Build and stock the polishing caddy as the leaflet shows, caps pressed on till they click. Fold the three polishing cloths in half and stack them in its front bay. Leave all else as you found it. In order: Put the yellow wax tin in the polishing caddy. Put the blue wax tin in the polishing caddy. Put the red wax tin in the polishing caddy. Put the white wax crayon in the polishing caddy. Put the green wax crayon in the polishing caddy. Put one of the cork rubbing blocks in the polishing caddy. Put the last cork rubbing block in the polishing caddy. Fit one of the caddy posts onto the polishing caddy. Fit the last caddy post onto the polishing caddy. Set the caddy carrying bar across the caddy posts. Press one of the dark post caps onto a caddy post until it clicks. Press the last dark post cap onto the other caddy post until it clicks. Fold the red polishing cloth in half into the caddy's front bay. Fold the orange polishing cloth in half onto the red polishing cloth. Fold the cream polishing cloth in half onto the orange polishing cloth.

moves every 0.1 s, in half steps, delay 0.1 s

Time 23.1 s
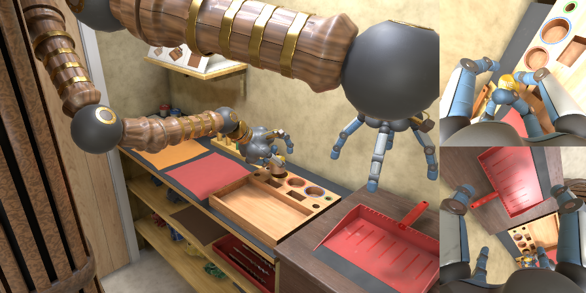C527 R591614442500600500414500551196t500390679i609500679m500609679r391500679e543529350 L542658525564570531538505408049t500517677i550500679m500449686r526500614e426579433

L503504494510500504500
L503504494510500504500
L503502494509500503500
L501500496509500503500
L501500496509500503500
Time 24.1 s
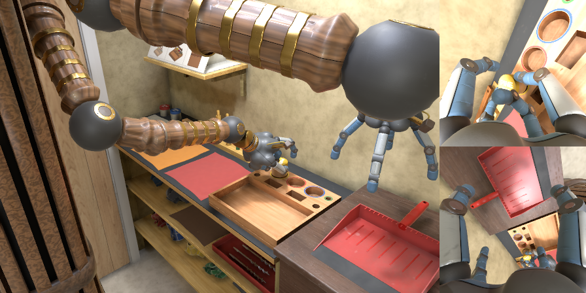C527 R591614442500600500414500551196t500390679i609500679m500609679r391500679e543529350 L544660523561569540537520409049t500517677i550500679m499449686r526500614e426576431

hold
hold
hold
L497500500
L497504500
L497508500
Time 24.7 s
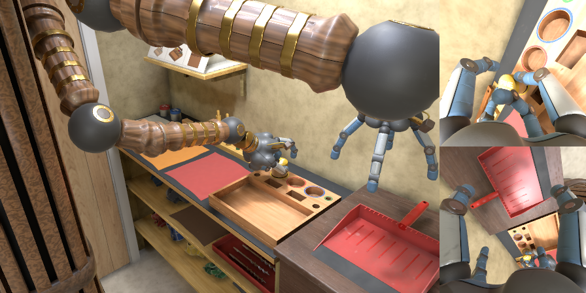C527 R591614442500600500414500551196t500390679i609500679m500609679r391500679e543529350 L544660523561568541537521410049t500517677i550500679m499449686r526500614e426577431

L497510500
L497510500
L496508502
L496508502
L497508500
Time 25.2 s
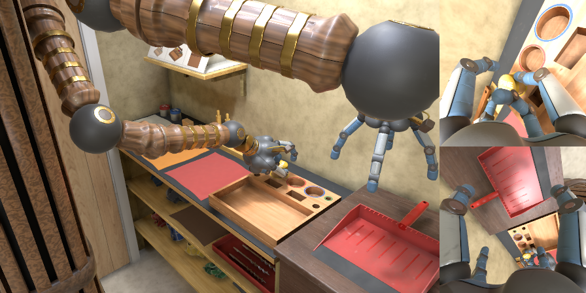C527 R591614442500600500414500551196t500390679i609500679m500609679r391500679e543529350 L544663523561568541537521410049t500517677i550500679m499449686r526500614e426578432

L497510500
L497510500
L496508502
hold
hold
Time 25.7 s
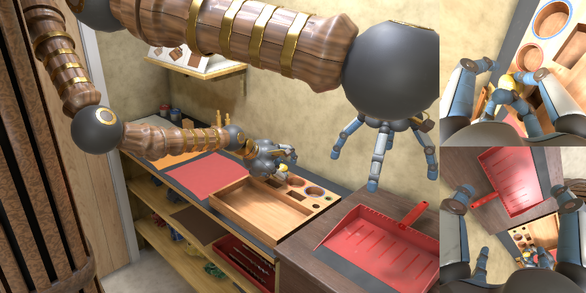C527 R591614442500600500414500551196t500390679i609500679m500609679r391500679e543529350 L544666523561568541537521410049t500517677i550500679m499449686r526500614e426580433

hold
Lt500505499m500496499
hold
Lt500505499
Lt500506500m501496499
